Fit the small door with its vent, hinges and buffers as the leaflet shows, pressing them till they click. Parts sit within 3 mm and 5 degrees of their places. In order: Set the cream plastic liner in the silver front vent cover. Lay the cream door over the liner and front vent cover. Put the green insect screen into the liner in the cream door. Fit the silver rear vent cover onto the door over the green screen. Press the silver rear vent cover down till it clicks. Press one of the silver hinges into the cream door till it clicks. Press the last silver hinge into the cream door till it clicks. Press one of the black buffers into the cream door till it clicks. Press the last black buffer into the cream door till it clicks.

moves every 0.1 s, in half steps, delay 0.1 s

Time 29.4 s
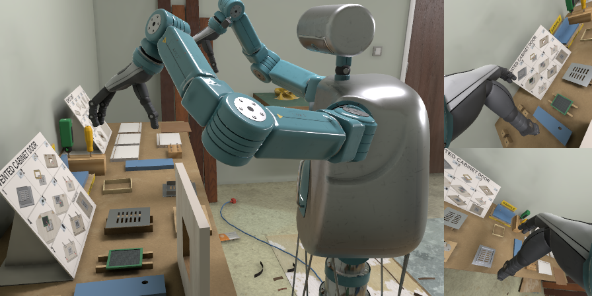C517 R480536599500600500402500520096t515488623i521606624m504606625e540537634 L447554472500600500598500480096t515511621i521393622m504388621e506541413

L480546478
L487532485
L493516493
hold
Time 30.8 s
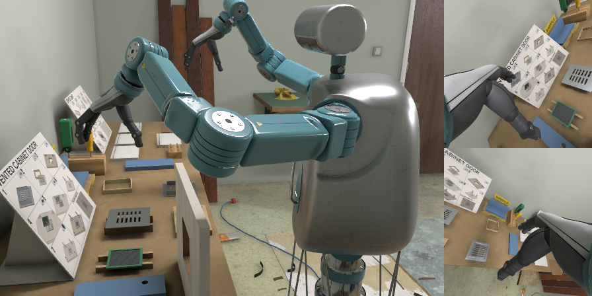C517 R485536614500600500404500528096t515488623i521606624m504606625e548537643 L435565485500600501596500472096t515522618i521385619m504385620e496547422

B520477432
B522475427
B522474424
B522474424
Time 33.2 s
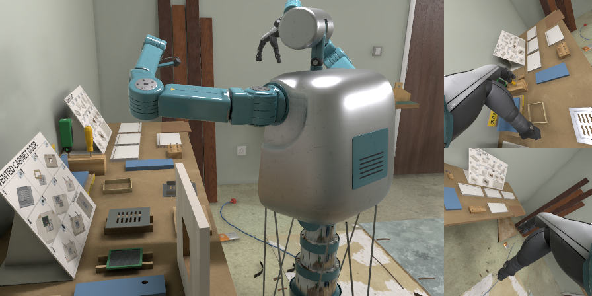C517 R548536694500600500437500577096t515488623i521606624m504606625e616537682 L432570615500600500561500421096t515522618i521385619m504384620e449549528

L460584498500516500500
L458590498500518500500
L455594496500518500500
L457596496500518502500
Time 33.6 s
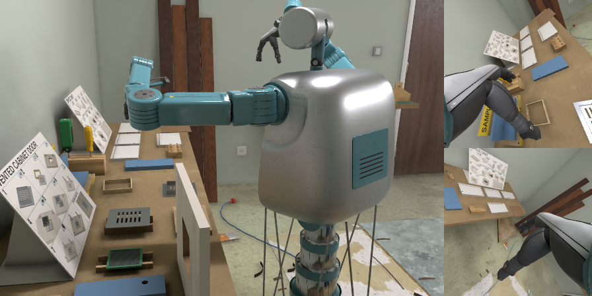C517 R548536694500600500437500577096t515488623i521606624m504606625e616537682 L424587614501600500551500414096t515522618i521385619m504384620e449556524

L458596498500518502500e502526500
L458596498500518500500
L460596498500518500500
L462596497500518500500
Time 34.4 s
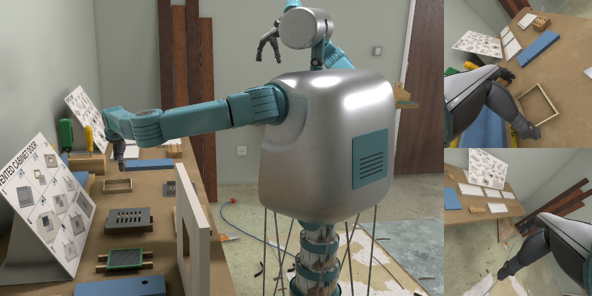C517 R548536694500600500437500577096t515488623i521606624m504606625e616537682 L407626613500600499528499404096t515522618i521385619m504384620e451570530

L488534499500506500500
L496516500
L498504500
L500500500
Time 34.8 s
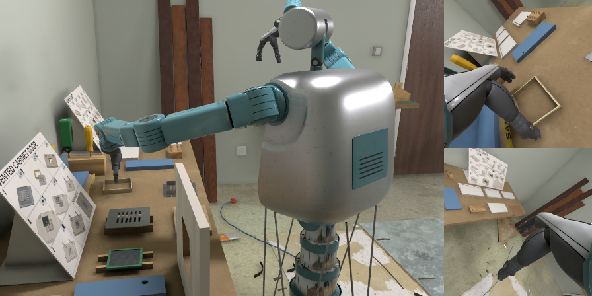C517 R548536694500600500437500577096t515488623i521606624m504606625e616537682 L404634613500600500523500403096t515522618i521385619m504384620e452574535

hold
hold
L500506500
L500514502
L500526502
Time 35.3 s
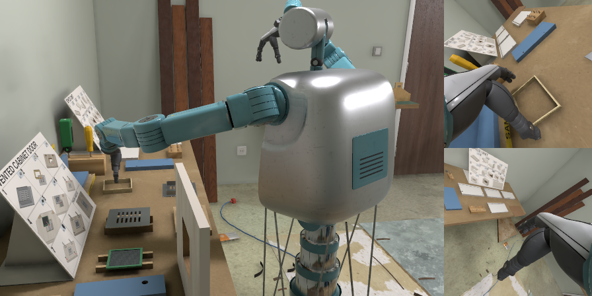C517 R548536693500600500437500577096t515488623i521606624m504606625e616537682 L404635613500600500523500403096t515522618i521385619m504384620e452574535

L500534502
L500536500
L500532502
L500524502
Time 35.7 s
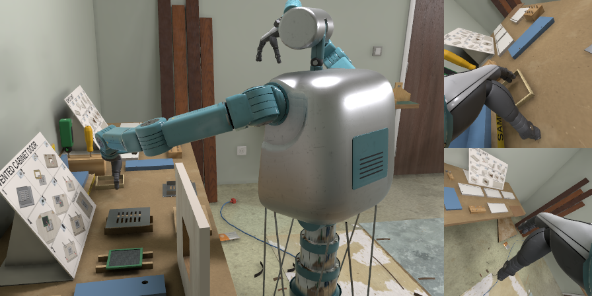C517 R548536694500600500437500577096t515488623i521606624m504606625e616537682 L404642613500600500523500403096t515522618i521385619m504384620e453577537

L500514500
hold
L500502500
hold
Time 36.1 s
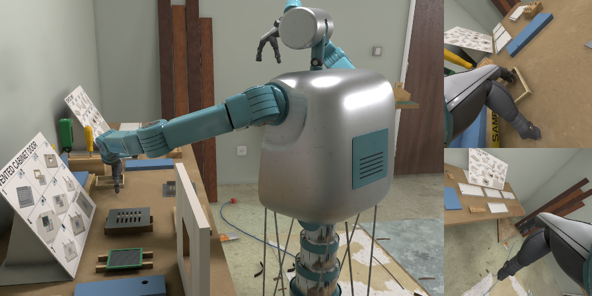C517 R548536693500600500437500577096t515488623i521606624m504606625e616537682 L404645613500600500523500403096t515522618i521385619m504384620e454579538

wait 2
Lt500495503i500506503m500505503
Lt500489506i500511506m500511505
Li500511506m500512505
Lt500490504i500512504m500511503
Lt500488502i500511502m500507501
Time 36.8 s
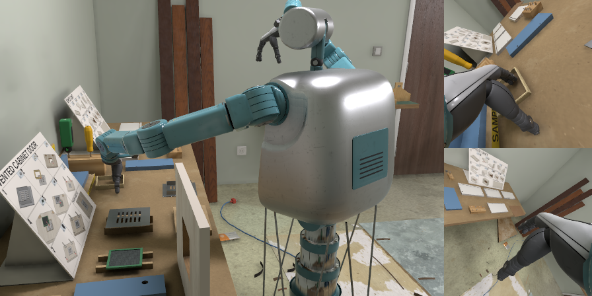C517 R548536694500600500437500577096t515488623i521606624m504606625e616537682 L404645613500600500523500403096t515514622i521393624m504394624e454579538

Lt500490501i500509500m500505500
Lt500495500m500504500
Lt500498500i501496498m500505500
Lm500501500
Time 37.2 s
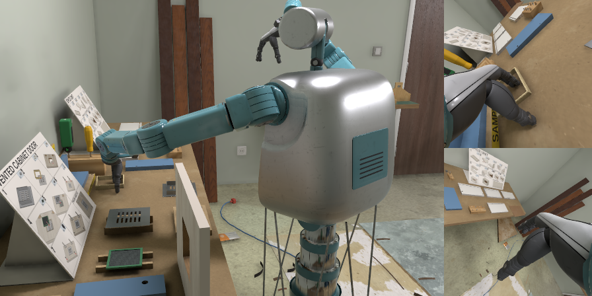C517 R548536694500600500437500577096t515488623i521606624m504606625e616537682 L404644613500600500523500403083t515502625i521407627m504401625e454579538

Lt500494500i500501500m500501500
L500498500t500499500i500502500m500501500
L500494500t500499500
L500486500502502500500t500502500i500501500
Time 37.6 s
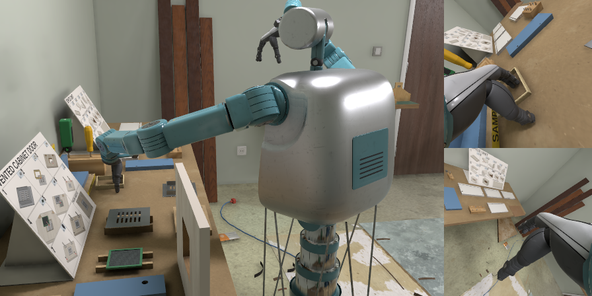C517 R548536694500600500437500577096t515488623i521606624m504606625e616537682 L404644613500600500523500403079t515499625i521405626m504405625e454579538

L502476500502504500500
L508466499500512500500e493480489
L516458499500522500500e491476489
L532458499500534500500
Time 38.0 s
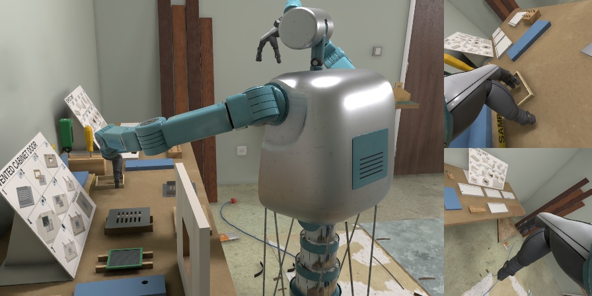C517 R548536694500600500437500577096t515488623i521606624m504606625e616537682 L405639613500600500517500401080t515500625i521406626m504405625e453577537

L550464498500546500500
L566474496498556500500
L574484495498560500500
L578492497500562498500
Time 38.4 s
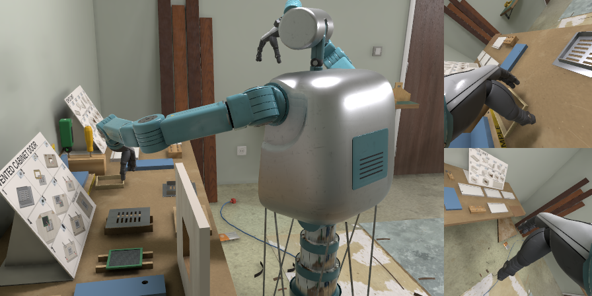C517 R548536693500600500437500577096t515488623i521606624m504606625e616537682 L416632613499600500482500402080t515500625i521406626m504405625e452574534

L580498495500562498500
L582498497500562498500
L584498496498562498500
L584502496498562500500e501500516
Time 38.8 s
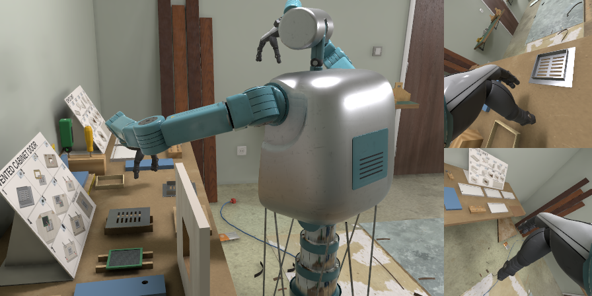C517 R548536693500600500437500577096t515488623i521606624m504606625e616537682 L433631612500600500441500419080t515500625i521406626m504405625e452575534

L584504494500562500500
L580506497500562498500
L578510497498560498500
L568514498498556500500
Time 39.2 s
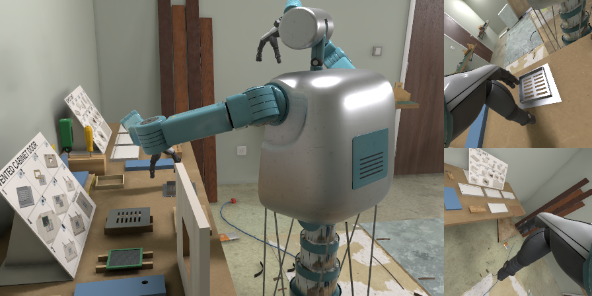C517 R548536693500600500437500577096t515488623i521606624m504606625e616537682 L451632611499600500411500454080t515500625i521406626m504405625e453576537

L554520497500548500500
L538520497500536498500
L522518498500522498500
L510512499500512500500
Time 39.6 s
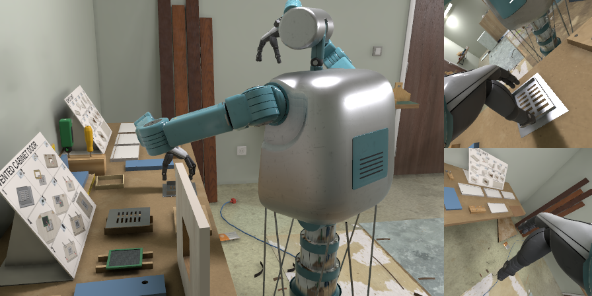C517 R548536694500600500437500577096t515488623i521606624m504606625e616537682 L461636611500600500401500484080t515500625i521406626m504405625e454579543

L504506500
hold
hold
L500496500t500507500i500493500m500494500
L500490500t500512499i500489499m500489500
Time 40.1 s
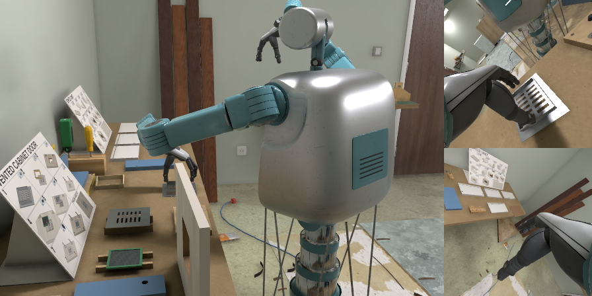C517 R548536694500600500437500577096t515488623i521606624m504606625e616537682 L462637611500600500401500487080t515500625i521406626m504405625e455580544

L500482500t500516495i500485495m500484497
L500480500t500515493i500486493m500485494
L498482500i500491495
L500486500i500492495e494486503
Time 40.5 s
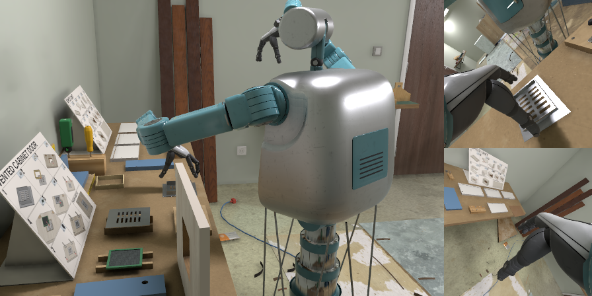C517 R548536694500600500437500577096t515488623i521606624m504606625e616537682 L462633610499600500401499487096t515519619i521390623m504387622e454579544

L500492500t500502499i500494496e496488502
L500496500e498496502
Lt500500499i500496497
Li500496497
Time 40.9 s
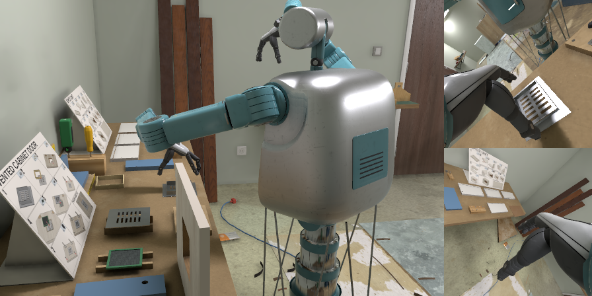C517 R548536694500600500437500577096t515488623i521606624m504606625e616537682 L462632611500600500401500487096t515522618i521388621m504384620e454577544

Li500496497
Li500496497 B503498500
B513492500
Li501496497 B526484499
Li501496497 B538476498
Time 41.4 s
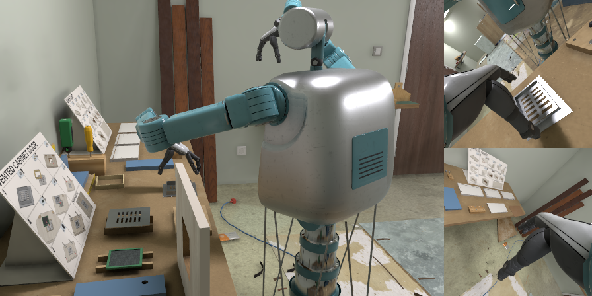C517 R548536695500600500437500577096t515488623i521606624m504606625e616537685 L461631612499600501401500487096t515521618i521387621m504384620e453577546

Li500496497 B544472498
Li500496497 B546471498
Li500496497 B542474498
Li500496497 B533479499
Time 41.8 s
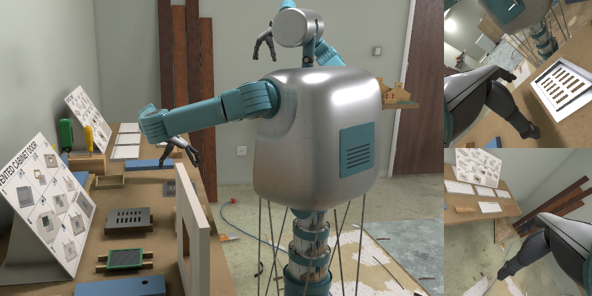C517 R546536718500600500437500578096t515488623i521606624m504606625e614537705 L459632635500600500401500488096t515521618i521387621m504384620e451577568

Li500496497 B521487499
Li500496497 B508495500
Li501496497
Li501496497
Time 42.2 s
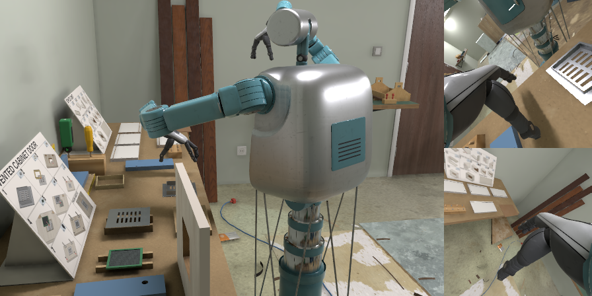C517 R545537730500600499437501578096t515488623i521606624m504606625e613537718 L458632648500600500401500488096t515521618i521387621m504384620e449577581

Li500496497
Li500496497
Li500496497
Li500496497
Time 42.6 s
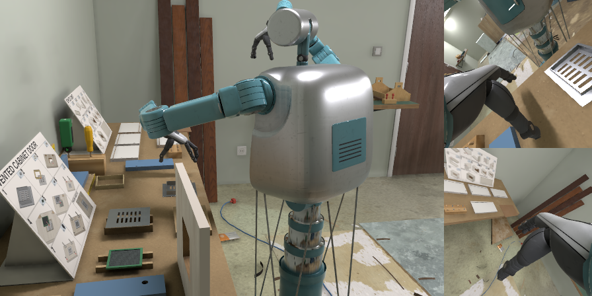C517 R545536729500600500437500578096t515488623i521606624m504606625e613537717 L458632647500600500401500488096t515521618i521387621m504384620e449577580

L500500500i500496497
Li500496497
Li501497497
Li501497497
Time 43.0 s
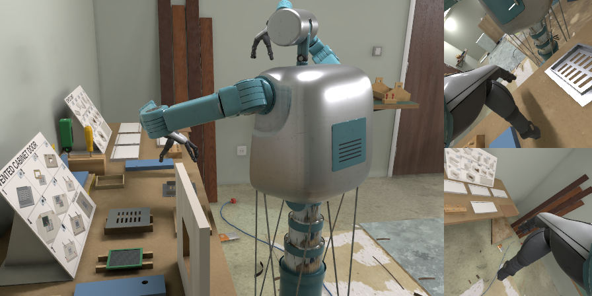C517 R545536729500600500437500578096t515488623i521606624m504606625e613537717 L458632647500600500401500488096t515521618i521387621m504384620e449577580

L496496498500496500500i500496497
L492490497500490500500i500496497
L477482490500478500500i500496497
L456478484500464500500i500496497
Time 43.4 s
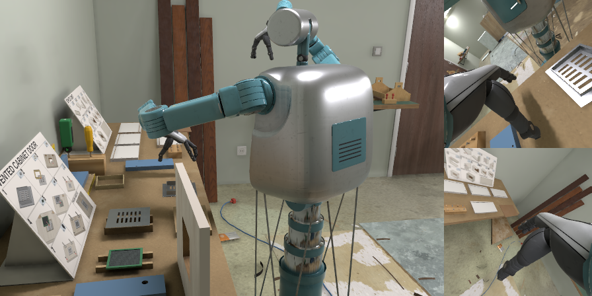C517 R545536729500600500437500578096t515488623i521606624m504606625e613537717 L456630646499600500402500483096t515521618i521387621m504384620e449576579

L436480476500450500500i500496497
L421484469500442500500i500496497
L411490466500436500500i501496497
L404496464502434500500i501496497
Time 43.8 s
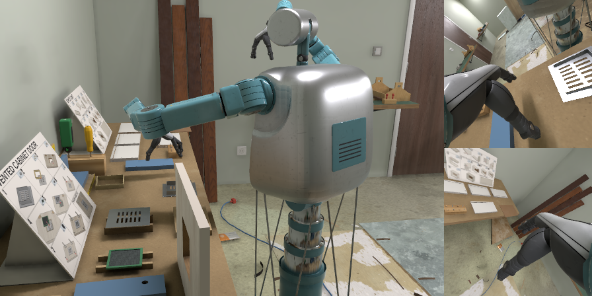C517 R545536729500600500437500578096t515488623i521606624m504606625e613537717 L442626641499600500415499448096t515521618i521387621m504384620e447574569

L402498465502434500500i500496497
L404500464500436500500i500496497e500484458
L406502464500436500500i500496497e501482462
L404504464500436500500i500497497
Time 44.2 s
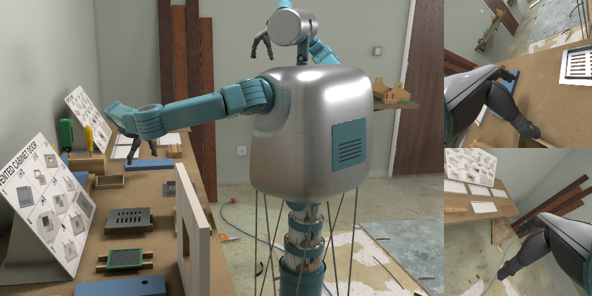C517 R545536729500600500437500578096t515488623i521606624m504606625e613537717 L422626633500600500448500414096t515521618i521387621m504384620e447571558

L406508464500434500500i500497497
L409514466500434502500i500496497
L419522469500440502500i501496497
L434530476500446500500i501496497
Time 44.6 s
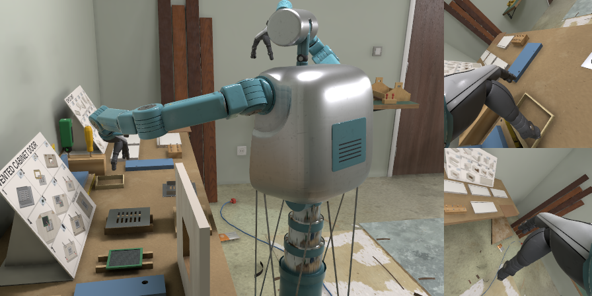C517 R545536729500600500437500578096t515488623i521606624m504606625e613537717 L403628626500600500493500400096t515521618i521387621m504384620e448570553

L454530484500458500500i501496497
L475526490500474502500i500496497
L490516495500486502500i500496497
Li500496497
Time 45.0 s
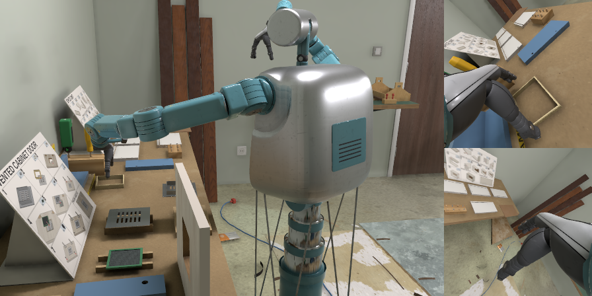C517 R545536729500600500437500578096t515488623i521606624m504606625e613537717 L395634623501600500519500402096t515521618i521387621m504384620e448571552

Li500496497
Li500496497
Li500496497
L500502500i500496497
L500508502i500496497
L502516504i500496497
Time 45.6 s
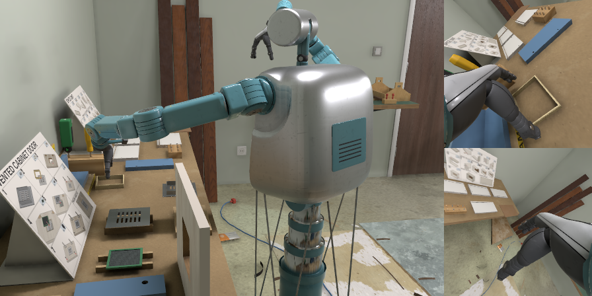C517 R545536729500600500437500578096t515488623i521606624m504606625e613537717 L394634622500600500521500402096t515521618i521387621m504384620e448572552

L502526504498500500500i501497497
L502534504i501497497
L500536504i501496497
L500532502i500496497
